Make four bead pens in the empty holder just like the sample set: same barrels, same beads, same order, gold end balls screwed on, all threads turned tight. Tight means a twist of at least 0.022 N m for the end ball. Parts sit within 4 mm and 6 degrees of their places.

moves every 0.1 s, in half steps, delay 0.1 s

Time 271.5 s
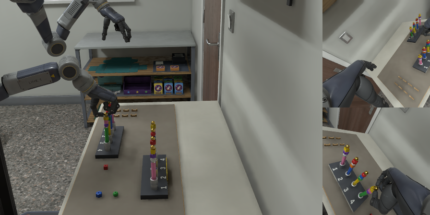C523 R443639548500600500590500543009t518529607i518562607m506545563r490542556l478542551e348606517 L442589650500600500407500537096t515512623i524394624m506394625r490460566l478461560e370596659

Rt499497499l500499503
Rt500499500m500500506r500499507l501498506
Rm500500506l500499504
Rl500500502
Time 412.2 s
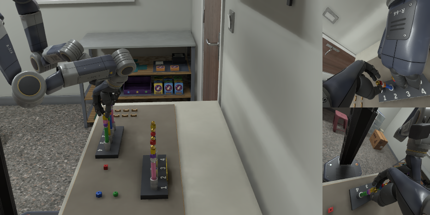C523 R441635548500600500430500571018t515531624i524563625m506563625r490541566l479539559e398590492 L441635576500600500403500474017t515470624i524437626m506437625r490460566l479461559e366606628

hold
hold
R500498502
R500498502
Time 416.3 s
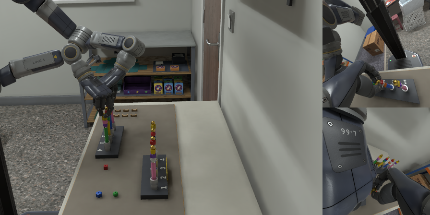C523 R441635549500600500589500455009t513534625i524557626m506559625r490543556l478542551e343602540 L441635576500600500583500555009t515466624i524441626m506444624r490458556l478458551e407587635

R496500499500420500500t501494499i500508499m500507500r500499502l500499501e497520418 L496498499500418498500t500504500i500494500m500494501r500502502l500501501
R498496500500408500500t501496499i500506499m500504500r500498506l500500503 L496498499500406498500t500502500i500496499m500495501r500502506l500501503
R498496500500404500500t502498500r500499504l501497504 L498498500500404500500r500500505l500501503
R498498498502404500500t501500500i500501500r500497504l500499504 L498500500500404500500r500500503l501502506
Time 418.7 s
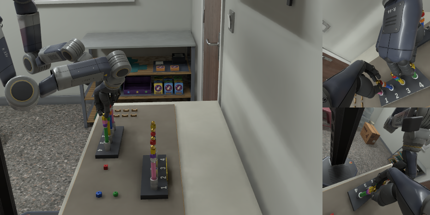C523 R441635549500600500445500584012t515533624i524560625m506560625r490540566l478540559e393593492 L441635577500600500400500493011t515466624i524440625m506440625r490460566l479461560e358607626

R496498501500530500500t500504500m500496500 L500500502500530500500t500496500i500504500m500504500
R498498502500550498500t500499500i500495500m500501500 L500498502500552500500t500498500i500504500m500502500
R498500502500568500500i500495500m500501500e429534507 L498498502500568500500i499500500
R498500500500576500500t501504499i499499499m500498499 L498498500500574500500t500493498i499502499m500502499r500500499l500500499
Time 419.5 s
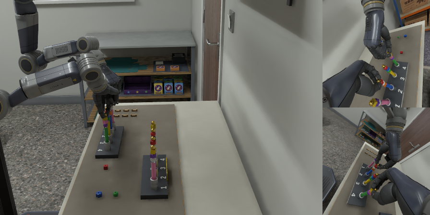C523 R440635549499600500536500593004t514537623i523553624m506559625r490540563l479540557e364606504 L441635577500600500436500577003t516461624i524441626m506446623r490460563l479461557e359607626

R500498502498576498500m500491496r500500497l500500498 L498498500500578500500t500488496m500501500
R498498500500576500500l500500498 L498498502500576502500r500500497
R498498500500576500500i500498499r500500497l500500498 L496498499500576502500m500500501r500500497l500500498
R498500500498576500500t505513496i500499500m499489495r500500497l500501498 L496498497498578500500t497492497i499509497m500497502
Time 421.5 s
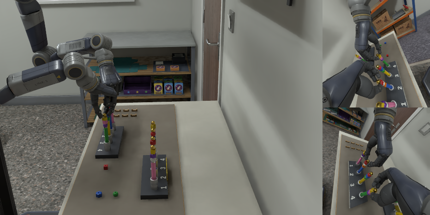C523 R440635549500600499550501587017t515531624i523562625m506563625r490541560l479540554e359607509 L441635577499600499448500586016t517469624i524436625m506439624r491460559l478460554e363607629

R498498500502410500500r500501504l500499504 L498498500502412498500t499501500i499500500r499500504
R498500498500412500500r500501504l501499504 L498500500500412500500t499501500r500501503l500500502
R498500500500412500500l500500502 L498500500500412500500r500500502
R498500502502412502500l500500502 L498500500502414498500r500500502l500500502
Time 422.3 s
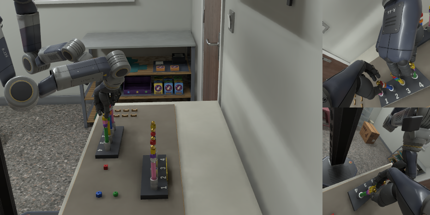C523 R441635549500600500444500583018t515531624i524563625m506563625r490540566l478539560e394593492 L441635577501600500400500492018t515470624i523436625m506437625r490460566l478460558e359607626

hold
hold
R500500500t500501500m500499500 L498500500t500499500i500501500m500501500
R502500498t500505500i500497500m500496500 L496500499t500496500i500505500m500505500
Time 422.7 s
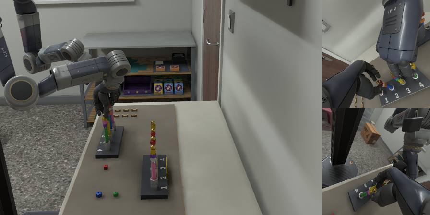C523 R440635548500600500444500583018t515531624i524563625m506563625r490540566l478539560e394593492 L441635577500600500400500492018t515470624i523436625m506437625r490460566l479461559e359607626

L496500499
R498498500500504500500i500496500m500496500 L496500499500504500500t499496500i500505500m501505500
R496498501500516500500t500504500i500496500m500495500 L500500502500514500500t499496500i500505500m501505500
R495500503500530500500t500501500m500501500 L501498504500528500500t500496500i500505500m500505500
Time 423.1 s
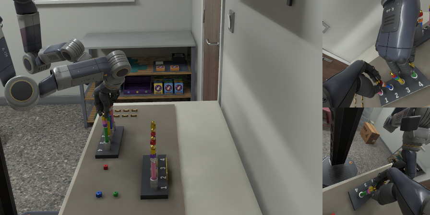C523 R441635548499600500448500586009t515535625i524559625m506559625r490540566l478539560e392594492 L441635576500600501400500497009t515466624i524442626m507442626r490460566l479461559e358607626

R495500503500550498500t500499500i500496500m500501500 L500498502498550500500t500501500i500506500m500500499
R496500501500568500500t500502499i499500500m500499499e429534507 L498500500498568500500t500495498i500502499m499502498
R498500502500576500500t501508498i499499500m500495499r500500499l500500499 L498500502500576500500t500489497i499503498m500504498r500499498l500500498
R498500502498576500500t501513496i499497498m500492497r500500497l501500497 L500498502500578500500t500483494i498505497m500507497r500500497
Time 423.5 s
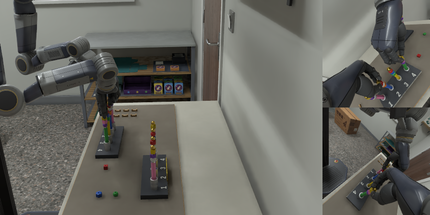C523 R440635549500600500493500600008t515536624i524557625m506558625r490540566l478539559e378601494 L441635577499600500409499542008t516466624i524443626m506444625r490460566l479461559e352607623

R498498502498576500500t502515495i499494497 L500498500500578500500i498507497l501500497
R500498502500576500500m499492497r500500497 L498498500498578500500t500486495i498509496r500500497
R498498502500576498500i499496499r500500497l501500497 L496498499498578500500i498510496r500500497l501499497e563494542
R498498500498576498500t505513496m499491496 L496498499498578500500t497487495i498511496m500504498r500500497
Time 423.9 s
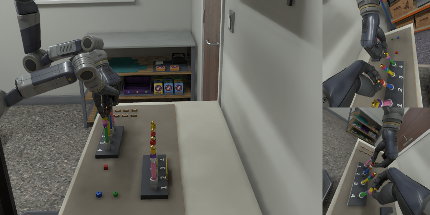C523 R441635549500600501550500587005t512537624i524555624m506559626r490540562l479539556e359607509 L441635577500600501448499586003t518464624i524442625m506448623r490460562l479461556e363607629

R498498500498576500500t506513496r500500497 L498498502500578500500m500500501r500500497l500500498
R498498500498576500500t507513496m500489495r500501497l500500498 L496498497500578500500t496489496i498509497m500499501r500500497l500500498
R498500500498576500500t505511497i499499500m499490495l500500498 L496498497498576502500t495491497m500497502l500500498
R498500502500572500500t505509498i499499500r500501498e458488549 L496498499498570502500r500499498l500499498
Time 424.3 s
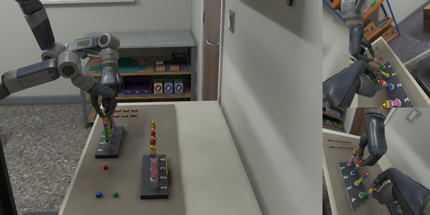C523 R441635549500600500589500545005t513537624i523555624m506559626r490540559l479539553e345606524 L441635577500600501505499600002t515462623i524441626m506450623r490460559l479460553e381601638

R498498502500544500500t505511497i499498499r500501498l500501498 L498498498498544500500t498492498m501495503
R498498500498514500500t506513496i499497499 Li498511496r500499499l500499499
R496500499498502500500t506514495i499496498r499501499 L496500499500502500500
Rr499501499l500501499 Lt501491497i498512496r499499499l500499499
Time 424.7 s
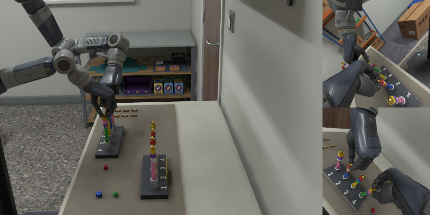C523 R441635549500600500597500526005t513537624i523556625m505557625r490541557l479540551e342605528 L441635577500600500525500597003t512462624i524442626m506447625r490459557l478459552e387599639

Lt503491497i498510497m499500500
Rr500502499l500501500 Lt504490497i497511497m500501500
Li497511496r500499499
Lt504492498i497510496
Lm500499500r500498499
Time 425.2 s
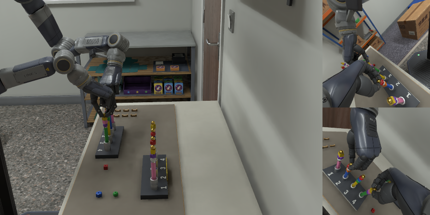C523 R440635549500600500597500526005t513537624i523556624m505557625r490543556l478541551e342605528 L441635577500600500524500597002t512462624i524443626m506447625r490458556l478458551e387599639

R496500499 Lt505491497
hold
hold
Lt505493498i498509497m500499501
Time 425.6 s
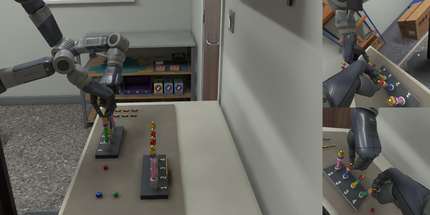C523 R440635549500600500596500526005t513537624i523556625m505557625r490543556l478541551e342605528 L441635577500600500524500597003t513463624i524443626m506447625r490457556l478458551e387599639

L500498500500504500500t505491498i498510497
L500498498500516500500t505490497i498510496
L502498498500526500500t504492498i498509497m500503498
L502500498500528500500t504494498i499508497m500503498r500500501
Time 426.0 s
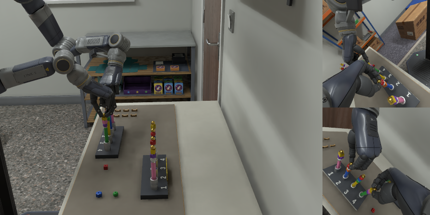C523 R440635549500600500596500526005t513537624i523556625m505558625r490543556l478541551e342605528 L441635577500600500532500595004t514463624i524443626m506446626r490457556l478458551e391597640

Rt507513495 L502500498500524500500r500501501l500500501
hold
Lr500501501
hold
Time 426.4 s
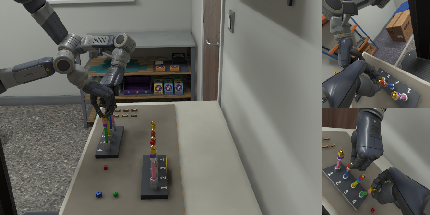C523 R440635549500600500596500526005t514537624i523556625m505557625r490543556l478541551e342605528 L442635576500600500545500589004t515464624i525443626m506449624r490458557l478458552e394595639

hold
Rt504508498i499497499m500496499 Lt501496499i499504499
Rt501501500i500499500m500499500 Lt500499500i500501500
Rt500499500i500501500m500501500 Lt500501500i500499500m500499500
Rt500498500i500503500m500503500 Lt500503500i500498500m500497500
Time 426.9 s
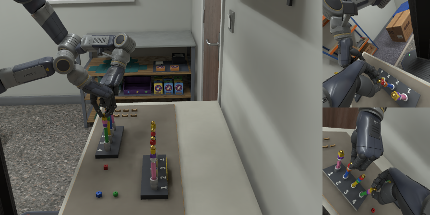C523 R440635549500600500596500526006t514536624i523557625m505558625r490543556l478541551e342605528 L442635576500600500545500590005t515465624i525442626m506449624r490458557l478458552e394595639

Rt500497500i500504500m500504500 Lt500504500i500496499m500495500
Rt501493500i500507500m500507500r500499501l500499501 Lt500507500i500493500m500490501r500500501l500501501
Rt501493500i500507500r500499502l500499504 Li499493499m500489501r500501504l501502504
Rm501504500r500498506l500499503 Li499495500m500491501l500501503
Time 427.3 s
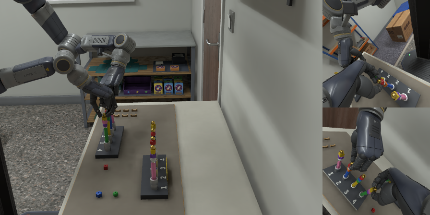C523 R440635549500600500597500526017t514531624i523562625m505564625r490543556l478541552e342605528 L442635576500600500545500590016t515470624i525437626m506441624r490458558l478459552e394595639

Rr500499504l501499506 Lm500495501l500500503
Rr500497504 Lm500497501r500500502l500500503
Rr500498503l501499504 Lr500500502
Rr500499503l500500502 Lr500500502
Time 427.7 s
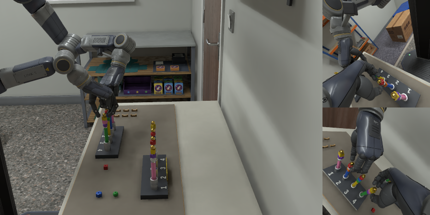C523 R440635549500600500597500526023t514528624i523566625m506566625r490540562l479539558e342605528 L442635576500600500545500590024t515473624i524433626m506434625r490459562l478460557e394595639

Rr500500502 Lr500500502l501500502
Rt501500500r500500502l500500501 Lr500500502
Rr500500502 Lr500500502
Rr500501501 Ll500501501
Rr500501501 Lr500501501
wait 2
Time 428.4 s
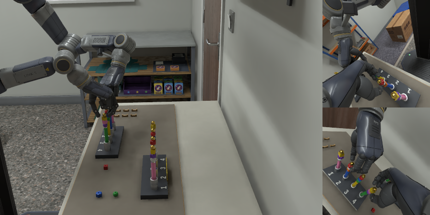C523 R440635549500600500597500526024t515528624i523566625m506566625r490540566l478539560e342605528 L442635576500600500545500590025t515473624i524433626m506434625r490460566l478461560e394595639

R498500500500458500500 L496498499500460500500
R498500500500416500500 L496498499500416500500e414542500
R498496500500402500500 L498498500500402500500
R498496500502400500500 L498498500500402498500
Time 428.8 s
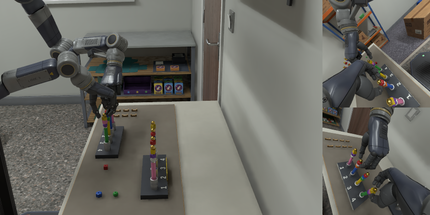C523 R440635549500600499572501569024t515528624i523566625m506566625r490540566l478539560e351607517 L442635577499600500496500600025t515473624i524433626m506434625r490460566l478461560e379602638

R498498498502398500500 L498500500502402498500
R499500496502400500500e607476398 L498500498502400500500
R498500498502400500500 L498500500500400500500
R498498498502402500500 L498498502500402500500
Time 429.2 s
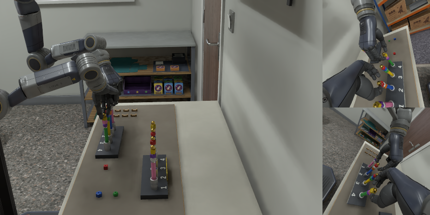C523 R440635548500600499504501600024t515528624i523566625m506566625r490540566l478539560e374603496 L442635576499600500428500569025t515473624i524433626m506434625r490460566l478461560e358607626

R500496502502406500500 L498498502502408500500
R500498502500412500500 L498500500502414498500
R500498502500440500500 L498500500502440498500
R500498502500476500500 L498500500500476498500
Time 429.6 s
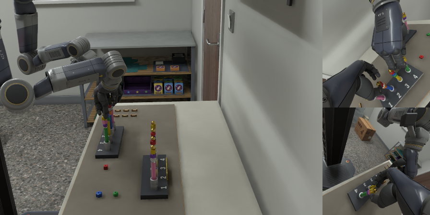C523 R440635549500600500446500584024t515528624i523566625m506566625r490540566l478539560e393593491 L442635576500600500401500516025t515473624i524433626m506434625r490460566l478461560e355607625

hold
L496500501
L498498502502500500500
hold
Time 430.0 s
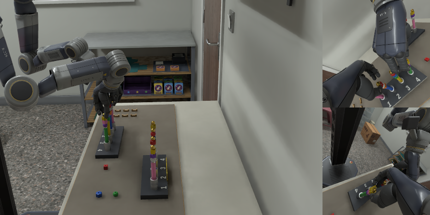C523 R440635549500600500444500583024t515528624i523566625m506566625r490540566l478539560e394593491 L442635576500600500401500514025t515473624i524433626m506434625r490460566l478461560e355607625

Rt500504500i500497500m500496500 L498500502t500495500i500506500m500505500
R500500498 L492502500
Rt500504500m500496500 L489500502t500495500i500506500m500506500
Rt500504500i500497500m500495500 L491498502t500496500i500506500m500506500
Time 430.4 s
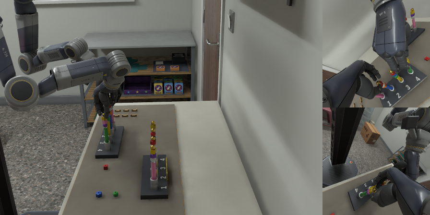C523 R441635548500600500444500583017t515531624i523563625m506562625r490540566l478539560e394593491 L441635577500600500401500514015t515468624i524439626m506438626r490460566l478461560e354607624

R498498500500504500500 L496498501500506500500t500496500i500506500m500505500
R498498502500518500500t500504500i500497500m500495500 L500500500500518500500t500496500i500506500m500506500
R497500504500534500500t500504500i500497500m500495500 L502500500500532500500t500495500i499507500m500506500
R496500501500554500500i500497501m500495500 L498500500500554500500t500500499i499505500m500506500
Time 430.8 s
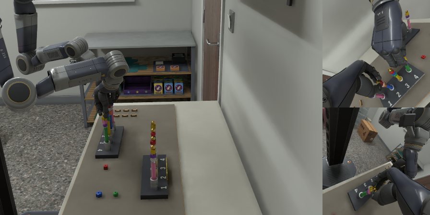C523 R440635549500600500456500590010t515534625i523560625m506558625r490540566l478539560e390595491 L441635577500600501404500527007t515466625i524445626m506444626r490460566l478461560e352607624

R496500501500570500500t500499500i500497501m500501500 L496502499500570500500t500496499i499503499m500502499
R498502500500578500500i500496500e416536523 L498502500498576500500t499489496i499505497m500502497r500500499l501500499
R500502500500578500500i500494499 L498502500498578502500t500483494i498507496m500502497r500500497l501500497
R498500502500576500500i500494500 L498500500500578502500t500482494i498509496m500503498
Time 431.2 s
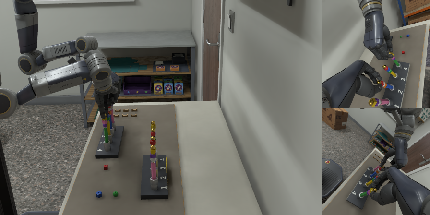C523 R440635549500600500511500599010t515533625i523555625m506559626r490540566l478539560e372603497 L441635576500600500433500574004t516465624i525445626m506447624r490460565l479461559e358607626

R498498502498576500500 L498500502500578500500t500484495r500500497e574490549
R498498502498576500500t500504499i500500499m500498499 L498500500498578500500t499486495i497510496r500500497l501499497
R498498502498576498500t501509497i499499498m500496498r500500499l501500499 L498500502500576500500t498488496m500501500
R498500500498576498500t501515495i499496497m500493497r500500497l501500497 L496500499500578500500t496486495i497511496r500500497
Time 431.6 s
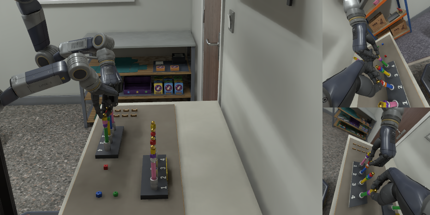C523 R440635549500600500564500577006t515535624i523552625m506558625r490540566l479539560e354607514 L441635577500600501485499599003t519464624i524443626m506449623r490460561l479460555e375604636

R498500498500576500500t501515495i499495498m499492497 L498500500498578502500t495487496m500499501r500500497l500500498
R498500500500576500500t501513496m499490496r500500497 L498498498500576502500t494491497i498510496m500497502l500500498
R498498500498566500500t502510498i500499500m499490496r500500497l501500497e463488546 L498498498500566500500i497511496r500499497l500500498
R498498498498538500500t503508498i500501501 L496498497498538500500i497512496m501495503l500499498
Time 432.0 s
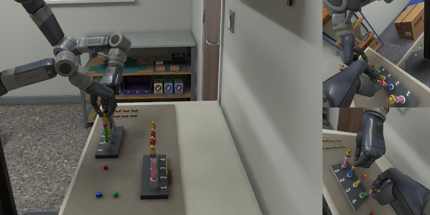C523 R440635549500600501595500531003t513537623i523549623m506560626r490540562l479539556e343605528 L441635577500600501541500591001t516463624i524443626m506450623r490460558l479460553e392596640

R498498498r500500497 Lt497491497
Rr500500497l500500498 Lr499499499
Rl500500498 Lt497489496i497513495r499498499l500499499
Lt497487495i497514494m500496502
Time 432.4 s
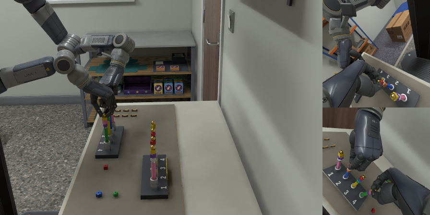C523 R441635549500600500597500526003t516537624i523550624m507559626r491540559l479539553e342604529 L441635577500600500545500589001t516463624i524443627m506450623r490458556l479459551e394595640

Ri500499500r499501498l500501498
R496498497 Li497513495
hold
hold
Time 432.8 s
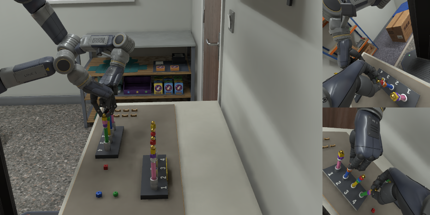C523 R440635549500600500596500526003t516537624i523550624m507559626r490541557l479540552e342604529 L441635577500600500545500589001t516463624i525444626m505450623r490457556l478458551e393595640

R496500499500498500500t500507498m499492496r500501499l500501500 L498500500502498500500t498489496i496512495
R496500499500492500500t500503499m500496498r500501500 L496500499502492500500t499495498i498505498m500498501
R496498499500476500500t500499500i500501500m500501500r500499500l500499500 L496500499500476500500t500501500i500499500m500499500
R498498498500460500500t500498500i500502500m500502500r500499500l500499500 L498500500500460500500t500502500i501498500m500498500
